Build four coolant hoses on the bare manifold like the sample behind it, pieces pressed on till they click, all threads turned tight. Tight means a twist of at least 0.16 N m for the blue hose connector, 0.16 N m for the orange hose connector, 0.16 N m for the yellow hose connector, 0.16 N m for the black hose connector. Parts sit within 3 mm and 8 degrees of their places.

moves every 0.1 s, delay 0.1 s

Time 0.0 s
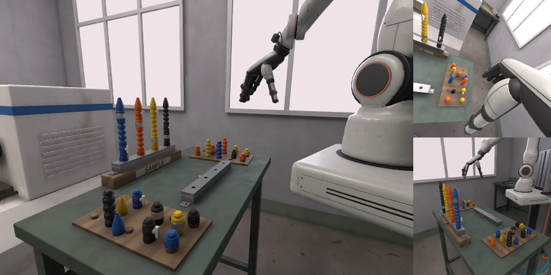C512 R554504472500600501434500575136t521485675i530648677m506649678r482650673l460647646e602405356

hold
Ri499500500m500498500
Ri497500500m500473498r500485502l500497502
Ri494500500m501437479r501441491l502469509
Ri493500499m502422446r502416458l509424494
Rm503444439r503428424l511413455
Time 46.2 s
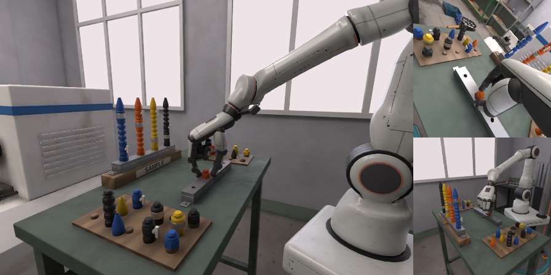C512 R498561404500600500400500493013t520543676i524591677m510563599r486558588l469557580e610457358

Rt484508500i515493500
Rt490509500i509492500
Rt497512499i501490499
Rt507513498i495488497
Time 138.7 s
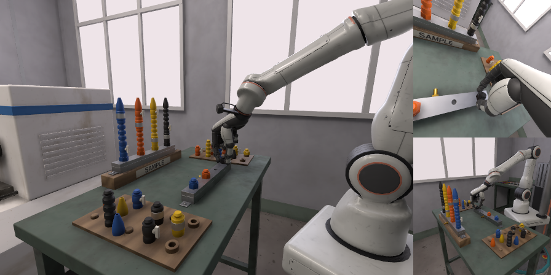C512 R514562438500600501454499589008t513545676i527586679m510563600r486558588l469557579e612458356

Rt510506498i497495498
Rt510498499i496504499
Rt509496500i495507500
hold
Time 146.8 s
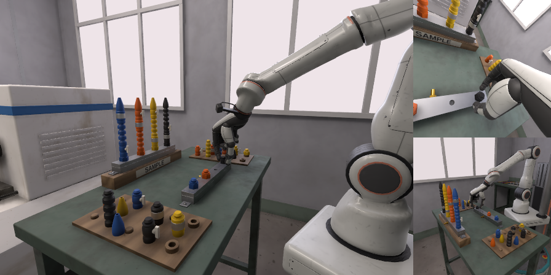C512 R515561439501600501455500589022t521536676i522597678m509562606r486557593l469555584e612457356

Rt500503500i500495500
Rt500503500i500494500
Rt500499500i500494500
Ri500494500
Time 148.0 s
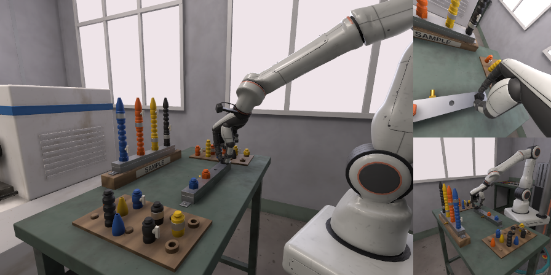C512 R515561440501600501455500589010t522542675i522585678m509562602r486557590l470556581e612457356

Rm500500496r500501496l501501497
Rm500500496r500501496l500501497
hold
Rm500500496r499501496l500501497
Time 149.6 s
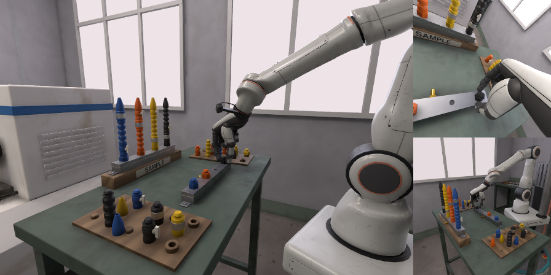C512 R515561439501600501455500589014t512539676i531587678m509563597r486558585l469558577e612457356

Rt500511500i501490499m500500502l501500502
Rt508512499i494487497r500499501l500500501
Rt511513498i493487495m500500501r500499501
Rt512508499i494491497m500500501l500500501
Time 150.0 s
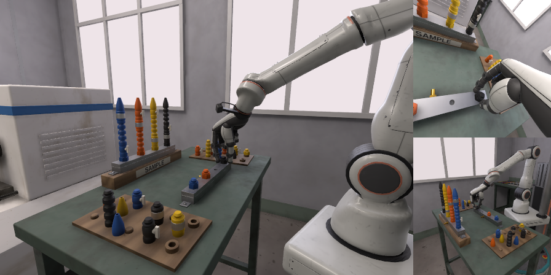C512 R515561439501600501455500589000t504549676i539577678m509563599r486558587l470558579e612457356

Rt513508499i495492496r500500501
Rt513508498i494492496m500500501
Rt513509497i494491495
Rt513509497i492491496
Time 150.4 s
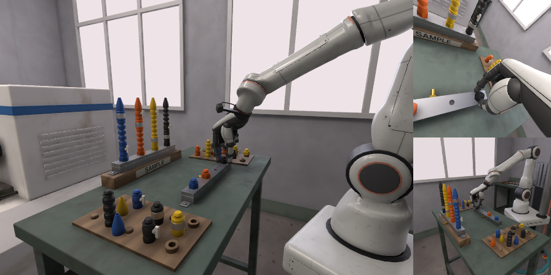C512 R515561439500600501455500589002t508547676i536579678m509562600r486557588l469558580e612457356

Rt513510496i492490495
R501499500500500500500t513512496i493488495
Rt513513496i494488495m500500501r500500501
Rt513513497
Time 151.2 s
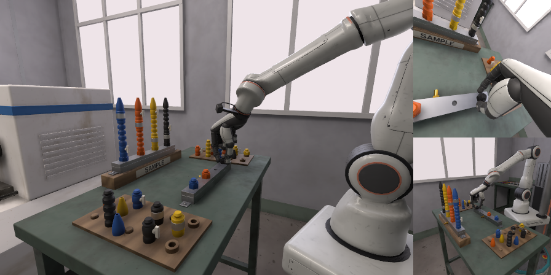C512 R513562439499600500453500588011t513541675i525584678m509562601r486557589l469558580e612457356

Rt505498500
hold
hold
hold
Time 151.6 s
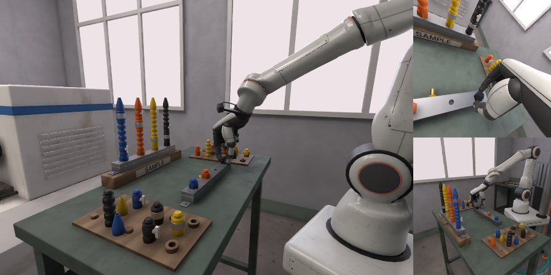C512 R515561440500600501455500589017t521538675i523589678m509563601r486557589l469558580e612457356

Rt500501501i499502500m500500502r500500501l500500501
Rt500503501i499503500m499500503r500500503l500500502
Rl500500502
Ri500496500m500499502r499500504l501498504
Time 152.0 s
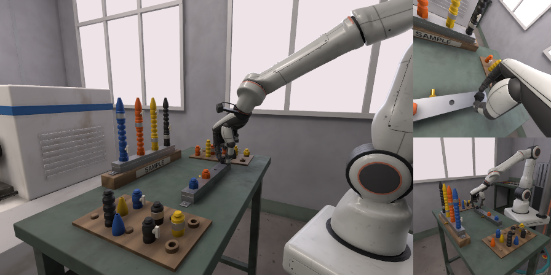C512 R515561439500600501455500589017t521539676i522591678m509562603r486557590l469558581e612457356

Rt500499500
Ri500495500
Ri500495500
Ri500495500
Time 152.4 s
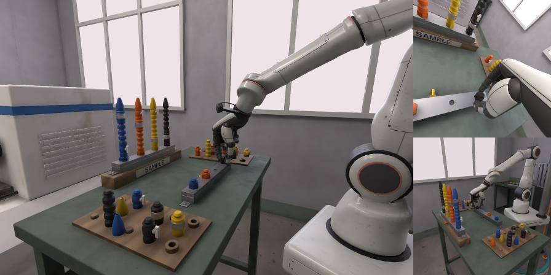C512 R515561439500600501455499589015t521538676i522587678m509561605r486557594l470556585e612457356

Ri500499500
Rt501510498i502490497m500500499r500500498l500500499
Rt502521494i504480492m500500496r500500496l500500496
Rt503530490i505470487m500499495r500500496l501500496
Rt503528491m500500495r500500496l501501496
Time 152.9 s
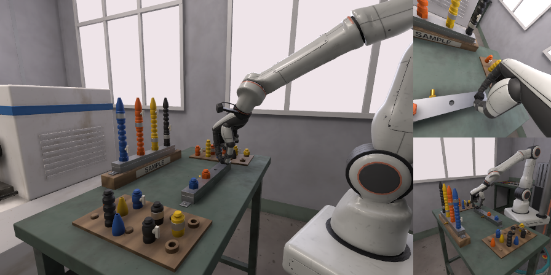C512 R515561440500600501455499589010t521542676i523585678m509562603r486557592l469556582e612457356

R501500499500503500500i505471488m500500495r500500496l501501496
R501500499500512500500m500500495r500501496
R501500500500520500500m500500496r500501496l501501497
R501500500500522499500m500500496r500501496l500501497
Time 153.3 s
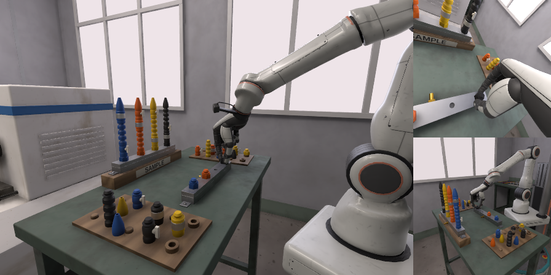C512 R515561440500600501465499594009t521543676i522584678m510562597r486557587l470557578e611457357

R501500500500522499500t503528491m500500496r500501496l500501497
R501500500500520499500m500500496r500501496l500501497
R501500500500518499500m500501496r500501497l500501497
R501500500500518499500
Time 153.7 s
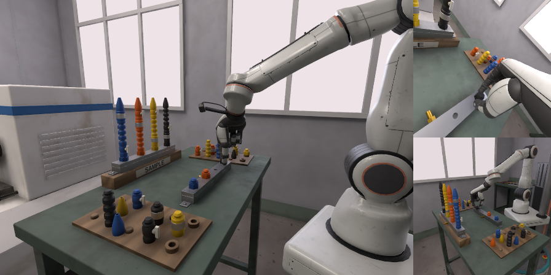C512 R515561440500600501496499600009t522543676i522584678m510562592r486558582l469559574e606457361

R501500500499517499500m499502498r499502498
R501500500499516500500
R501500499500516500500t502526492i505473490r499502499
R501500499500516499500t502523493i504476491m500500499r500502499
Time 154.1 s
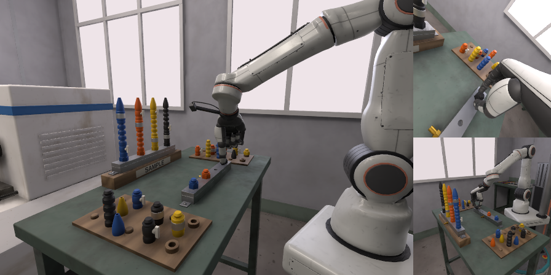C512 R515561440500600501518499598010t522543676i522584678m509564589r486560580l469559573e600456365

R500500500499516499500t501517496i503481494l500501499
R501500500499516499500t502519494i503478492
R501500499499516500500t503523493i505475490
R501500499499516500500t503526492i505472489l501499500
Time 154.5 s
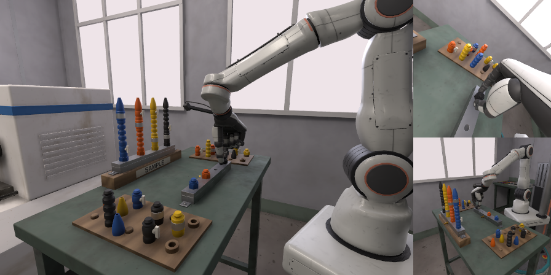C512 R515561440501600501544499590010t521543676i522585678m509564589r486561579l468560572e592457368

R501500499499513500500t503527491i505471488
R500500500499507499500
hold
hold
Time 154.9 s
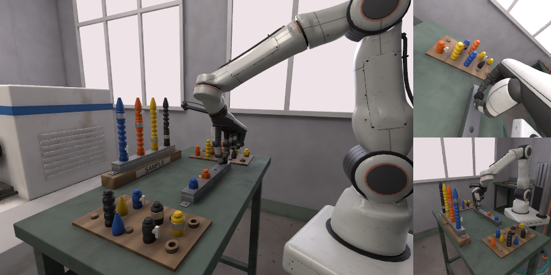C512 R516561440501600500558499582010t521543676i525584678m509564588r486561579l469559572e587457370

Rt503523493i502475490
R500500500500499501500t501510498i500489497
Rt500499500i500501500
Rt500499500
Rt500498500i500501500
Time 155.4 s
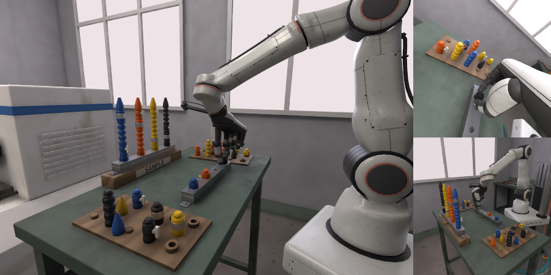C512 R516561440501600501558499582011t521542676i525585678m509564588r486561579l469559572e587457370

Rt500498500i500502500
Rt500496500i500505500m500500501r500500501l500500501
Rt500492500i498513499m500499508r500499502l500499502
Rt500494500i497514499r500497509l501497507
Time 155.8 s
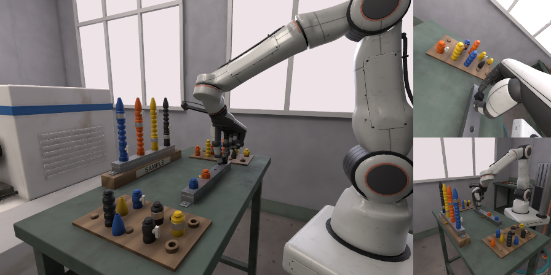C512 R515561440501600500558499582016t521539676i525589678m509564589r486561580l469559572e587457370

Rt500497500i496513499m500500508r500498506l502496507
Ri498503501m500500508r500498509l501498508
Rt500499501i499498501m500499508r500499507l501499505
Ri500495501m500498506r500498505l500501504
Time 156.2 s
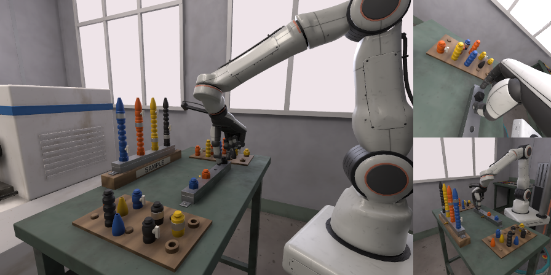C512 R515561440501600500558499582027t521535676i521603677m509563599r486558588l470555580e587457370

R500500500500494500500t501499501m500500503r500500503l501500503
R500500500500486500500r500500501l500500502
R501500499500483500500r500500501
R501500500500482500500
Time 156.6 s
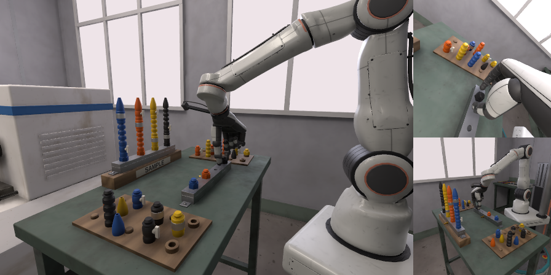C512 R515561440501600500546500589024t522535677i521599678m509562605r486557593l470555585e590457369

R501500500500482500500
R501500499500482500500t498499500i500499499
R501500499500482501500
R501500500501482501500
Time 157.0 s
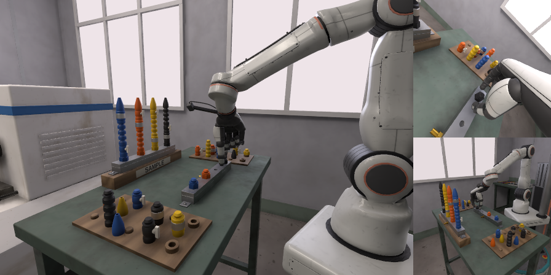C512 R515561440502600500524500597025t523535677i521600679m509562605r486557594l469555585e597456366

R500500500501482501500t498499500i500496499
R500500499500482500500t499500500i501499500
R501500500500482500500t500505499i501497499r500500499l501500499
R501500500500482501500t500510498i501493499m500500496r500500496l501501496
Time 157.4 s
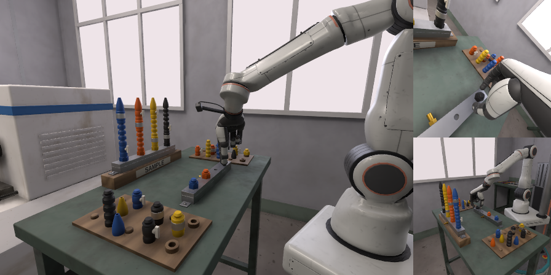C512 R515561439501600500494500600025t521534677i522599678m509562605r486557594l469555585e604456362

R501500500500482501500t501513497i501489498m500499495
R501499500500482501500t500496501i499502501m499500502r500500501l500500501
R501499500500482501500m499500503
R501499501500482501500t499491502
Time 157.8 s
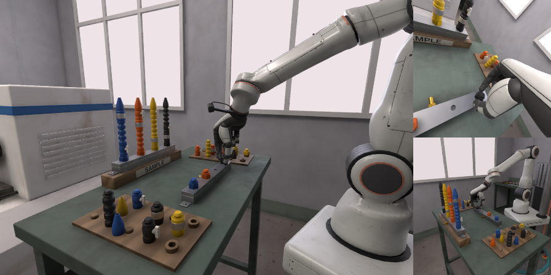C512 R515561439501600500467501594017t522540676i522594677m509561603r486557592l470556583e610457359

R501499501500489501500t499494501m500500501
R500499500501496501500t499497500
Rt500501499
R501500500t500505499i500499500
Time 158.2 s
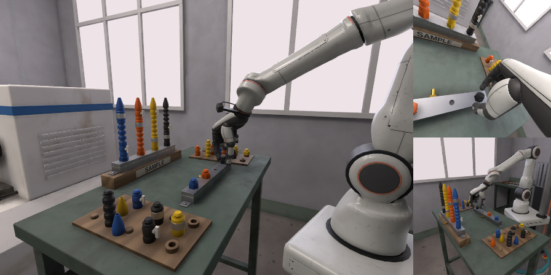C512 R515561439500600501454500589026t521533677i522598678m509562605r486557593l470556584e612457356

Rt500506500i500495500
hold
Rt500504500i500495500
Rt500504500i500495500
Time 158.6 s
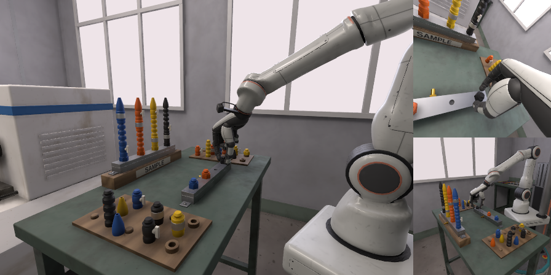C512 R515561439500600501454500589018t522539677i522594678m509562605r486557593l470556584e612457356

Rt499500500i500495500
Rt500499500i500495500
Rt500499500i500495500
Ri500495500
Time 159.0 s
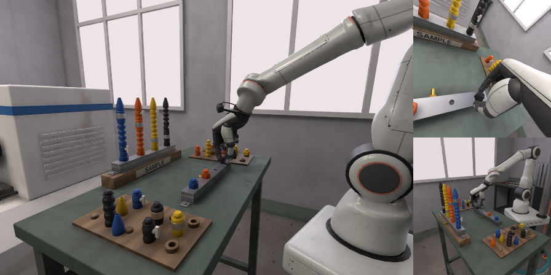C512 R515561439500600501454500589015t521539677i522589678m509562605r486557593l470556584e612457356

Ri500494500
Rt500503499i500498499
Rt501507499i501494498m500500499r500500499l500500499
Rt501512497i501490496m500500495r500500496l501500496
Rt501513497i502487496l501501496
Rm500500495r500500496l501501496
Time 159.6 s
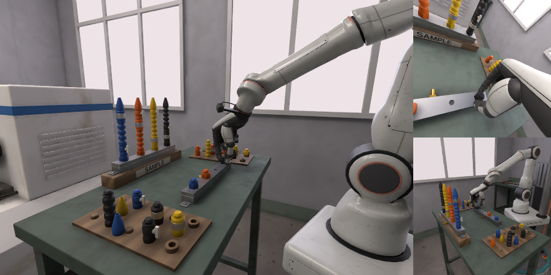C512 R515561440500600501454500589011t521541676i522586678m509562605r486557593l470556584e612457356

Ri502487496m500500496r500500496l501501496
Rm500500496r500500496
Rm500500496r500501496l500501497
Rm500500496r499501496l500501497
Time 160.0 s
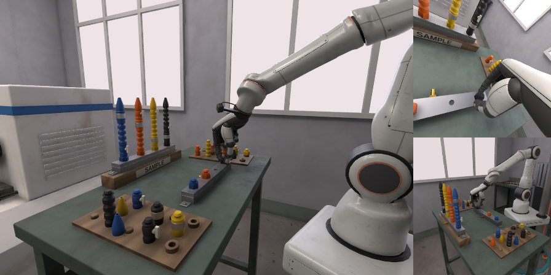C512 R515561440500600501454500589010t521542676i522585678m509562598r486557587l470557578e612457356

Rm500500496r499501496l500501497
Rm500500496r499501496l500501497
Rm500500496
hold
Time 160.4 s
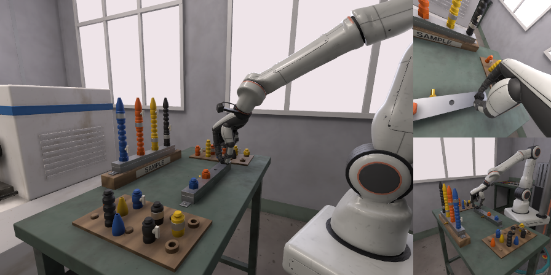C512 R515561440500600501454500589010t521542676i522585678m509562594r486558582l470558575e612457356

Rm500501497r500502499l500501499
hold
Rt501513497m500500501r500500501l500500501
Rt501503499i501498499m500499503r500498502l501499502
Rt500495500i500505500m500499505r500498504l501499503
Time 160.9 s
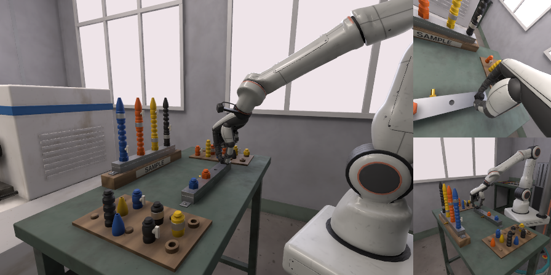C512 R515561440500600501454500589011t521542676i522585678m509563590r486559581l469559573e612457356

Rt496496500i503504500m500500505r500499504l501499503
Rt489498500i509501500m500500504l501499503
Rt484504500i515495500m500500503r500500503
Rt484509500i515492500m500500502l500500502
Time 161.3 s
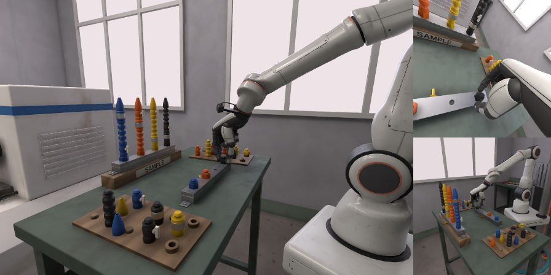C512 R515561439500600501454500589015t514539676i529588678m509562596r486557585l469558577e612457356

Rt491510500i509491500m500500502r500500502
Rt501511500i500490499m500500502
Rt509512499i494487497r500499502l501500501
Rt511513498i492487496
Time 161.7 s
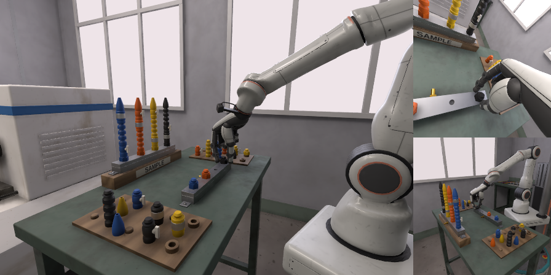C512 R515561439500600501454500589000t503548677i539577678m509562598r486557587l469558579e612457356

Rt512509499i494492497m500500501
Rt513508499l500500501
Rt514509498i495492496
Rt514510497i494492495m500500501
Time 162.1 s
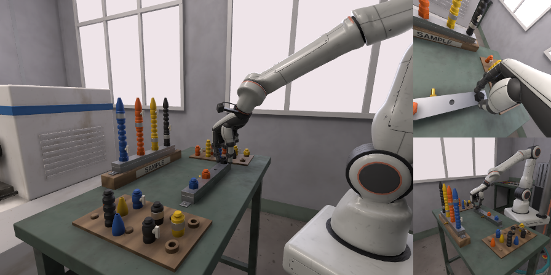C512 R515561439500600501454499589003t507546677i536579679m509562599r486556589l469558580e612457356

Rt514510497i493491495r500500501
R500499500t513511496i492490495
Rt512513496i493489495
Rt512513496i494488495
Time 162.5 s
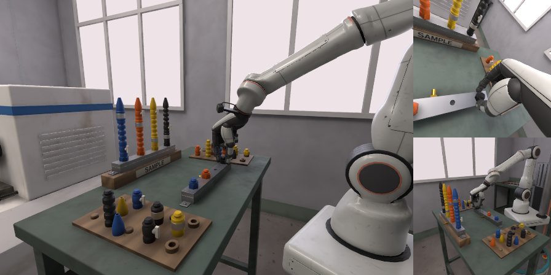C512 R514561439500600501453499588008t513543676i529583678m509562600r486556590l469558580e612457356

Ri496488496
Rt509510498i497491497
Rt508502499i497500499
Rt508496500i497506500
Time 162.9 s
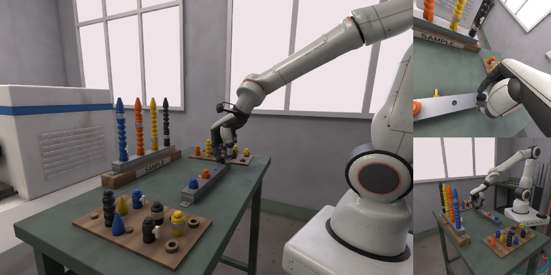C512 R513562439499600500452499588010t513541676i525584678m509562600r486556590l469558580e612457356

hold
hold
hold
hold
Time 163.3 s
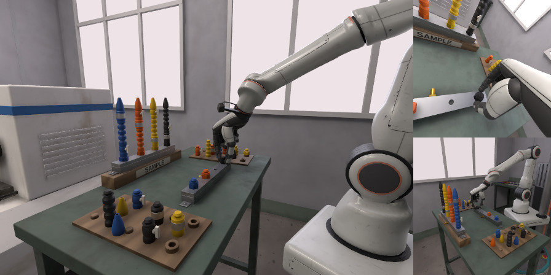C512 R515561440500600500454500589017t521538676i523589678m509562600r486556590l469558580e612457356

hold
Rt500502501i499502500m500500503r500500501l500500501
Ri499503500m500499505r500500503l500500502
Rl500500502
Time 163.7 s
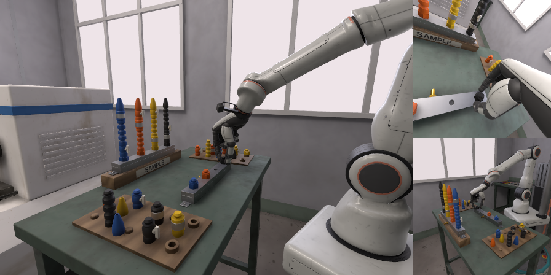C512 R515561440500600501454500589017t521538676i522590678m509562602r486556590l469558581e612457356

Rt500504500i500494500r500501503l501498504
Rt500506500i500495500l501498503
Rt500502500i500494500
Rt501503499
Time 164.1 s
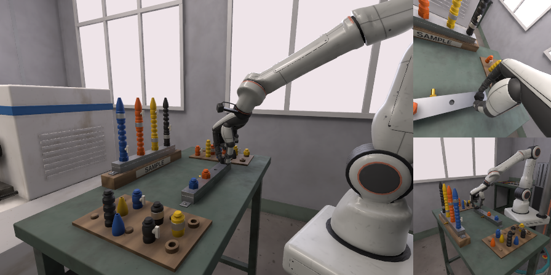C512 R515561439500600501454500589013t521540677i522588679m509561605r486557594l470556585e612457356

Rt502513496i502488496m499500498r500500498l500500498
Rt503524493i504478492m500500496r500500496l500500496
Rt504533489i505471488m500500495l501501496
Rt505533489i505471488m500500495r500500496l501501496
R500499500500505500500t506533489m500500495r500500496l501501496
R501499500500514500500m500500496r500500496
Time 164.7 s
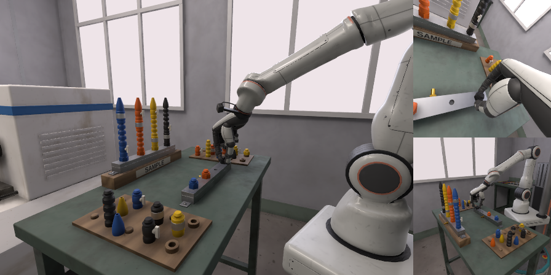C512 R515561439500600501454500589010t518542676i522585678m509562600r486557590l470556580e612457356

R500499500500518500500i504471488m500500496r499501496l500501497
R500499501500514500500t509531490m500500496r499501496l500501497
R501499501500509500500
R501499501500508500500i505472489m500500496r500501496l500501497
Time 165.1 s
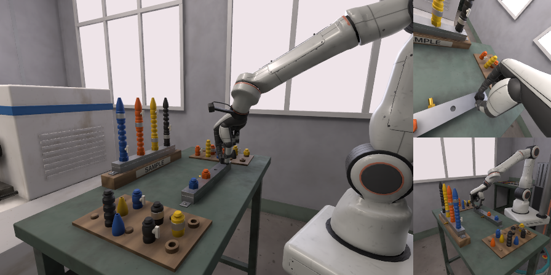C512 R515561440500600500472500596009t516543676i522585678m509562595r486558584l470558576e610457359

R501499500500508499500
R501499500500507499500t511532489m500501497r500502498l500501498
R501499500500507500500
R501499500500507500500m500502498r499502499
